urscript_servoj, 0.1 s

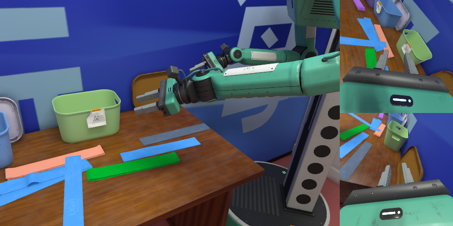R joints -15 -2 -29 106 20 -25 113, 472 69 179, 74 60 -30, 64 -51 58, 29. L joints -12 64 -18 105 -24 -26 -72, 564 507 221, 91 8 -40, 21 -93 29, 40. Torso joints 805. Camera 313 1194 593, 20 -86 -48, -97 -25 5
servoj([-0.2563, -0.0377, -0.4981, 1.8581, 0.3415, -0.4360, 1.9716]) # right
rq_move(188) # right
servoj([-0.2171, 1.1200, -0.3171, 1.8356, -0.4159, -0.4573, -1.2579]) # left
rq_move(161) # left
set_torso([0.805])

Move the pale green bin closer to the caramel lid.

servoj([-0.1941, -0.0369, -0.5382, 1.7982, 0.2753, -0.4309, 1.9051]) # right
servoj([0.0373, 1.0763, -0.5088, 1.7642, -0.1906, -0.5760, -1.4530]) # left
set_torso([0.807])
